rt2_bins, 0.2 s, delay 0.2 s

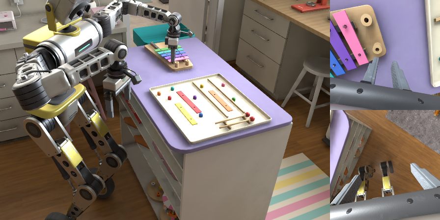R 363 -176 1019, 0 0 -100, 0 -100 0, 110. L 284 530 862, 2 -6 -100, 28 -96 6, 29. Base. Camera 902 -1056 1719, -31 76 -58, 92 40 2

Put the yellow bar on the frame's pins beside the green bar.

0 128 128 128 128 128 128 0 150 91 127 129 128 100 188 128 128 128
